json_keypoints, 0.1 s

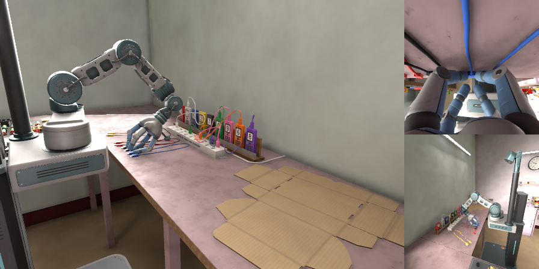R 307 116 27, -77 2 -64, -47 -70 54, 22, tips 0 -22 157, 23 0 157, 0 18 156, -17 0 156. Base. Camera -42 -921 416, 54 79 -30, 83 -56 1
{"arm": {"points": [398.9, 113.8, 104.5, 316.8, 130.3, 16.1, 297.3, 101.2, 38.6], "thumb": [0.0, -22.4, 156.8], "index": [22.6, 0.0, 156.7], "middle": [0.0, 18.2, 155.5], "ring": [-17.2, 0.0, 155.6]}, "base": [0.0, 0.0, 0.000]}

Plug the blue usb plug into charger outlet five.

{"arm": {"points": [398.3, 108.1, 114.4, 315.9, 124.5, 26.6, 297.2, 97.3, 47.9], "thumb": [0.0, -20.4, 155.8], "index": [19.6, 0.0, 155.7], "middle": [0.0, 17.8, 155.3], "ring": [-17.4, 0.0, 155.6]}, "base": [-0.1, 0.0, 0.000]}
